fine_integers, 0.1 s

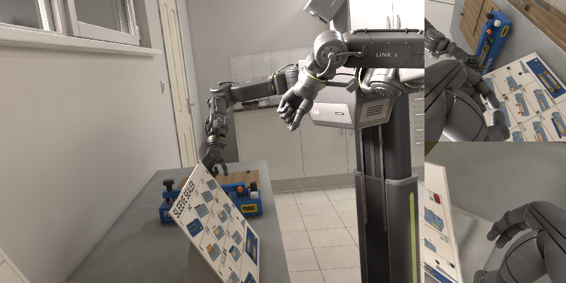R 509 -82 192, -8 75 -66, 84 -30 -45, 36, tips 13 15 104, 20 64 105, 5 64 105, -8 34 56, -18 33 50. L 471 269 368, 57 -2 -82, 34 92 21, 0, tips 15 -31 91, 16 -48 92, 6 -37 62, -8 -34 56, -18 -33 50. Base. Camera 1009 1031 535, -40 -90 -18, -90 42 -13
50908,-8246,19209,-20143,-11566,-4269,3622,1252,1486,10414,2047,6370,10479,507,6367,10501,-799,3368,5583,-1765,3297,4979,47105,26914,36751,5229,24844,1318,0,1479,-3104,9065,1597,-4758,9201,555,-3677,6245,-850,-3399,5552,-1834,-3319,5016,0,0,0

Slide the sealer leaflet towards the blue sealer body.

52515,-7161,20138,-20482,-9561,-5648,3610,1252,1495,10414,2045,6374,10477,567,6288,10505,-800,3369,5589,-1748,3298,4988,47097,26931,36746,5225,24845,1303,0,1477,-3108,9072,1596,-4771,9209,555,-3678,6254,-852,-3403,5560,-1817,-3318,5023,-10,-13,-3
